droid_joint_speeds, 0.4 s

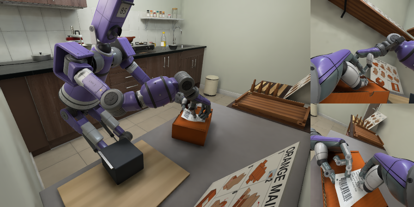R joints 99 20 -46 69 62 -73 -7, 670 -54 853, -4 7 -100, 75 67 2, 13, tips 16 34 123, 21 62 125, 4 62 124, -12 65 122. L joints 66 22 -36 79 -45 29 135, 615 -27 863, 7 -97 -23, -81 8 -59, 7, tips 15 -30 124, 18 -61 125, 6 -43 70, -10 -41 62. Torso joints 307. Base. Camera 744 -757 1238, -35 83 -43, 92 39 0

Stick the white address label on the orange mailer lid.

[0.00, 0.00, 0.00, 0.01, 0.00, 0.00, 0.00, 0.81, 0.000, -0.004, 0.001, 0.000, 0.000, 0.000, 0.000, -0.002, -0.002, 0.000, 0.000, 0.000, -0.05, 0.05, -0.01, 0.12, 0.00, -0.06, 0.03, 0.89, 0.000, 0.000, 0.000, -0.004, 0.000, 0.002, 0.000, 0.000, 0.006, 0.000, 0.001, 0.005, 0.000, 0.000, 0.000, 0.000]
